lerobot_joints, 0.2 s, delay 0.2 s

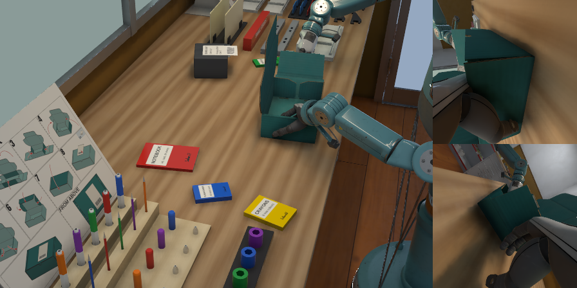R joints 49 58 -63 84 127 -43 -101, 500 -248 36, 35 26 -90, 5 95 29, 46, tips 15 16 124, 21 78 125, 4 77 125. L joints 24 25 -33 99 47 -44 -80, 530 95 24, 74 -3 -67, 4 100 -1, 4, tips 15 -32 124, 20 -51 125, 5 -52 125. Torso joints 349. Base. Camera 471 1474 879, 14 -82 -55, -99 -17 1
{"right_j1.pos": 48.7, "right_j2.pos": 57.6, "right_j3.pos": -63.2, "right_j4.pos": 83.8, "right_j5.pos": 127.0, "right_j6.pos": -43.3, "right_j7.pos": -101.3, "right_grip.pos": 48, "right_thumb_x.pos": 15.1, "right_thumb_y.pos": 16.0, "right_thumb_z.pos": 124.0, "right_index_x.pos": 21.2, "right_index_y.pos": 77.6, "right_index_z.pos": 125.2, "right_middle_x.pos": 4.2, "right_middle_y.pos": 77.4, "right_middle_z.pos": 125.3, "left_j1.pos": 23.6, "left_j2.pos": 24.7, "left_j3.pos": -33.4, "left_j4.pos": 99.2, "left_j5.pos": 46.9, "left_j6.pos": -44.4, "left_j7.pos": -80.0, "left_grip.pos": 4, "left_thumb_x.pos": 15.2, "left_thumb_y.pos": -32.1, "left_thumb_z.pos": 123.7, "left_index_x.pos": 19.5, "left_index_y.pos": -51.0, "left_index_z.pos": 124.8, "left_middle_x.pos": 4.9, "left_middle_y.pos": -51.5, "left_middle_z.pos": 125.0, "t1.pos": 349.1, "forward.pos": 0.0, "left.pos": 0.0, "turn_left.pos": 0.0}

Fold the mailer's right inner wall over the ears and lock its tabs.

{"right_j1.pos": 44.4, "right_j2.pos": 54.2, "right_j3.pos": -57.9, "right_j4.pos": 82.5, "right_j5.pos": 135.6, "right_j6.pos": -44.3, "right_j7.pos": -106.6, "right_grip.pos": 49, "right_thumb_x.pos": 15.3, "right_thumb_y.pos": 15.9, "right_thumb_z.pos": 124.0, "right_index_x.pos": 21.1, "right_index_y.pos": 77.0, "right_index_z.pos": 125.4, "right_middle_x.pos": 4.2, "right_middle_y.pos": 77.7, "right_middle_z.pos": 125.3, "left_j1.pos": 22.5, "left_j2.pos": 24.9, "left_j3.pos": -33.8, "left_j4.pos": 97.8, "left_j5.pos": 47.5, "left_j6.pos": -40.7, "left_j7.pos": -83.1, "left_grip.pos": 0, "left_thumb_x.pos": 17.5, "left_thumb_y.pos": -51.1, "left_thumb_z.pos": 117.0, "left_index_x.pos": 20.0, "left_index_y.pos": -39.5, "left_index_z.pos": 119.3, "left_middle_x.pos": 5.0, "left_middle_y.pos": -44.9, "left_middle_z.pos": 121.8, "t1.pos": 347.8, "forward.pos": 0.0, "left.pos": 0.0, "turn_left.pos": 0.0}
